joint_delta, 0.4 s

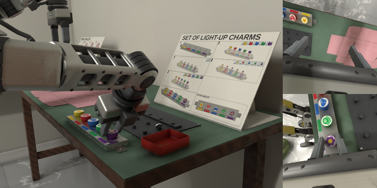R joints 75 79 -85 97 -54 71 -82, 398 -307 822, 0 65 -76, 100 0 0, 31. L joints 119 24 -92 94 -63 98 -109, 403 61 1021, 0 0 -100, 0 100 0, 110. Torso joints 293. Base. Camera 123 -877 1051, 53 82 -22, 84 -55 -3

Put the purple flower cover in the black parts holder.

R511503510504501515513469 B500500500
